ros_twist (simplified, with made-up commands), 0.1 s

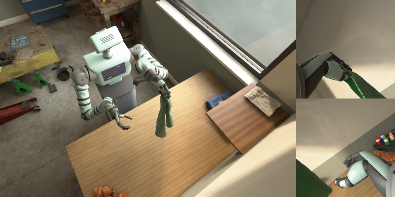R 502 -87 365, 64 75 -19, 76 -65 -1, 46, tips 13 10 104, 18 69 105, 3 69 106. L 592 91 682, 75 13 -65, -64 -11 -76, 0, tips 13 -31 105, 19 -43 106, 4 -42 105. Base. Camera 855 -189 1342, -40 27 -88, 51 86 3

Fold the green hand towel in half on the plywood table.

right_twist: {linear: {x: 0.002, y: 0.006, z: -0.119}, angular: {x: 0.05, y: -0.06, z: 0.22}}
right_gripper: {position: 0.046}
right_thumb: {thumb_x: 0.000, thumb_y: 0.000, thumb_z: 0.000}
right_index: {index_x: 0.000, index_y: 0.000, index_z: 0.000}
right_middle: {middle_x: 0.000, middle_y: 0.000, middle_z: 0.000}
left_twist: {linear: {x: 0.000, y: 0.000, z: 0.000}, angular: {x: 0.00, y: 0.00, z: 0.00}}
left_gripper: {position: 0.000}
left_thumb: {thumb_x: 0.000, thumb_y: 0.000, thumb_z: 0.000}
left_index: {index_x: 0.000, index_y: 0.000, index_z: 0.000}
left_middle: {middle_x: 0.000, middle_y: 0.000, middle_z: 0.000}
cmd_vel: {linear: {x: 0.000, y: 0.000}, angular: {z: 0.00}}
